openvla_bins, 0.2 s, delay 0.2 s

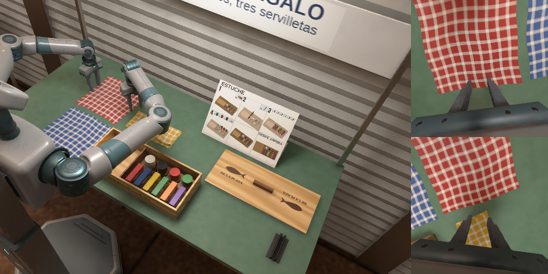R -369 -159 1828, -8 64 77, 85 -35 39, 45. L -619 -283 1937, -8 64 77, -51 64 -58, 45. Base. Camera 1390, 8 -64 -77

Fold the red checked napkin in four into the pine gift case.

118 122 136 129 111 108 89 128 131 131 128 128 128 89 128 128 128
